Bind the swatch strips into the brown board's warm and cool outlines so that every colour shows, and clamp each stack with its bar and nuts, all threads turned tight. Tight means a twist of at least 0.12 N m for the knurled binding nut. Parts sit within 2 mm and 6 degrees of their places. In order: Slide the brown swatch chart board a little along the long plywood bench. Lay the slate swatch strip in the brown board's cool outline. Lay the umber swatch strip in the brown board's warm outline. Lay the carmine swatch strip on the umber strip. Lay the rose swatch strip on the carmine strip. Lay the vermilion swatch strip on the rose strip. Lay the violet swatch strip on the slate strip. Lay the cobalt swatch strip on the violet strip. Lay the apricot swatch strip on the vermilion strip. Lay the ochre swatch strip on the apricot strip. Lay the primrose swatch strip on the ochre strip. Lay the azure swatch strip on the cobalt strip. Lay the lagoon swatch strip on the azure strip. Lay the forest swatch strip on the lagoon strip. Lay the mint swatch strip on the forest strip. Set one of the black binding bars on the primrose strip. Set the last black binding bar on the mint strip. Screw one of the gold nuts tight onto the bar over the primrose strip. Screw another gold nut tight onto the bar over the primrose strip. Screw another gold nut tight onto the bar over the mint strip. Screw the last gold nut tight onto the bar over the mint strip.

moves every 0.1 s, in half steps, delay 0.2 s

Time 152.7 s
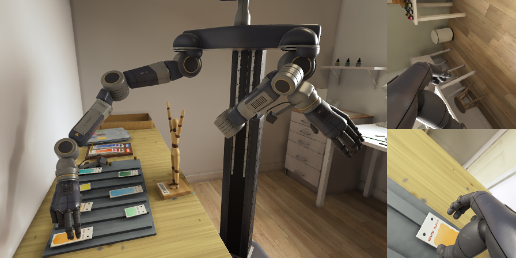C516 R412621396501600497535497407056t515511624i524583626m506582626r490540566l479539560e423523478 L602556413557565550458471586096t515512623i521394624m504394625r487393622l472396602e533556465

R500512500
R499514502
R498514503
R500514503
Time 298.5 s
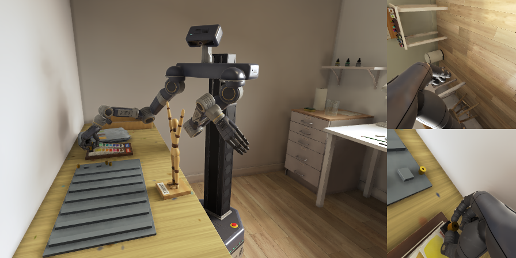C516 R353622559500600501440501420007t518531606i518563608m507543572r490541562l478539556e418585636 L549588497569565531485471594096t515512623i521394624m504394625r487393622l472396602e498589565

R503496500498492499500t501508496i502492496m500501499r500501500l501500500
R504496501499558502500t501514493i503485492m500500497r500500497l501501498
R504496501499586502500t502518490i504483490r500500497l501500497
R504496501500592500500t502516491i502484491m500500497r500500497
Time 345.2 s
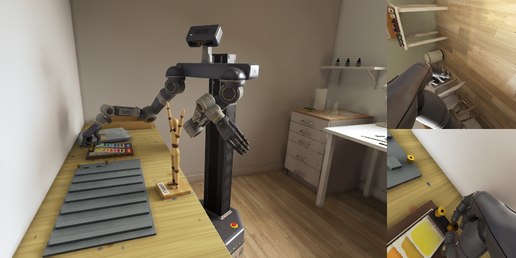C516 R351622567500600501441501419006t517532606i518562608m507543572r490540564l479539557e420585641 L549588497569565531485471594096t515512623i521394624m504394625r487393622l472396602e498589565

R503496500497470500500t501504498i501494497m500500501r500500501e491496489
R503496500498544499500t501510495i502489494m500500497r500500497l500501498e526530494
R504496501500586500500t502515491i503485491r500500497l501500497
R504496501500596500500t502513493i503487493r500500497
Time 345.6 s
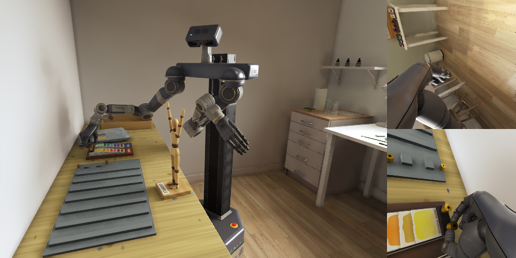C516 R350622567501600500444501417002t518534606i518560607m507543572r490541564l479539558e419584640 L549588496569565531485471594096t515512623i521394624m504394625r487393622l472396602e499589565

R506496499500598500500t501512494m500500497r500500497l501501498
R507496497502602501500t501510495i500490495m500500497l501500498
R505496496500606503500t502508496i497492496m500500497r500500497l500500498
R502496497500606503500t503506497i497493497m500500497r500500497l500500498e476500434
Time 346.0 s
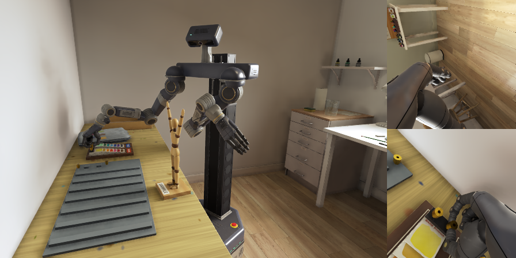C516 R351622567501600500405501468001t516535606i523559607m507544569r490541561l479540555e424592634 L549588497569565531485471595096t515512623i521394624m504394625r487393622l472396602e499589565

R504496498502606501500t503504498i499495498m500500497l500500498
R503496500502606501500t503503498i501497498m500500497r500501497l500501498
R502494497502586501500t501502499i500498499m500500499r500500499l500500499e467474425
R502494497502542501500t499501500i500499500m500500502r500500501l500500501
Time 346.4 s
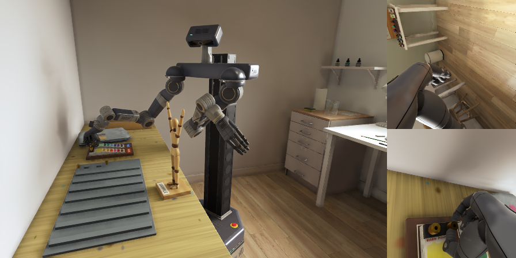C516 R351622567501600499415501552002t517534606i518560608m507544565r490541558l479540553e418591618 L549588496569565531485471594096t515512623i521394624m504394625r487393622l472396602e499589565

R501496498502490501500t499499500i500501500
R502496501500440500500t499498500i500502500
R500498503500408500500t500497500i500503499e528518574
R500498503500396500500
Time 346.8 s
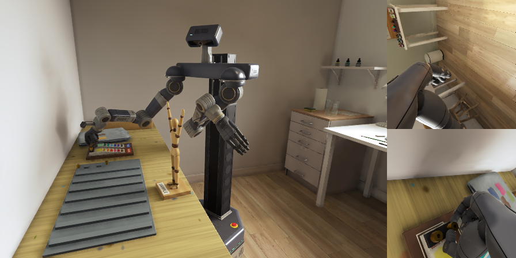C516 R351622566501600500410501543005t516533606i518561608m507544567r490540559l479540554e418590619 L549588496569565531485471594096t515512623i521394624m504394625r487393622l472396602e499589565

R502498501500396500500t500498500
R503498500500396500500m500500502r500500502l500500502e514492564
R500500500500396500500t501500500m500500504r500499503l500500503
R499498502498398499500t501500500m500500505r500498503l500500503
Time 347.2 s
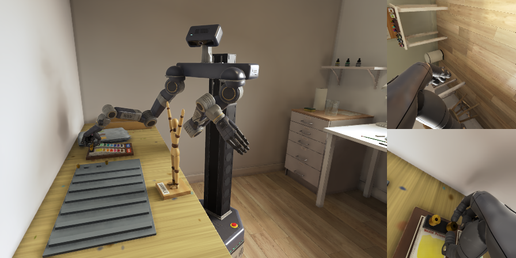C516 R351622567501600501406501467008t516530606i518563608m507544567r490540560l479540554e423591634 L549588497569565531485471594096t515512623i521394624m504394625r487393622l472396602e499589565

R499498502498400499500t501503500i500498500m500500506r500500505l500499504
R500498500497402500500t501505498i501495498m500500503r499501503
R500496497497414500500t500504500i500496500m500500502r499501503
R501496498497450500500t501507497i501493497m500500499r500501500l501500500
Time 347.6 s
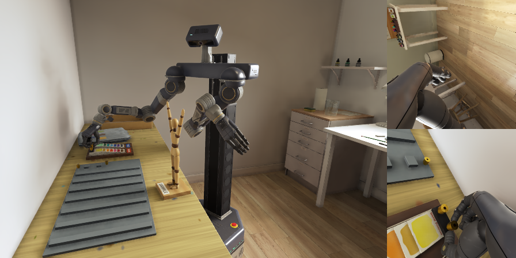C516 R351622567500600501454501411005t517532606i518562607m507543574r490540565l478539559e418584639 L549588497569565531485471594096t515512623i521394624m504394625r487393622l472396602e499589565

Rt502514493i503486492m500500497r500500497l501501497
R502496501500498500500t502518490i503484490
R503496500t502515491i502486491m500500497r500500497
Rt502514492i499486492m500500497r500500497l501500498
